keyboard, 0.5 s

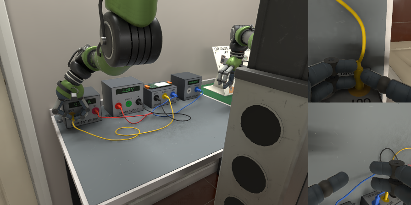R 311 278 873, -43 83 -36, -54 -56 -63, 26, tips 0 -22 129, 12 21 130, -12 21 130. L -294 349 672, -5 100 -2, -91 -6 -40, 4, tips 0 10 128, 12 -11 130, -12 -11 130. Base. Camera 392, 1 38 93, 100 -1 0

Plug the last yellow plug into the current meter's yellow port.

L> d2 s3 x4
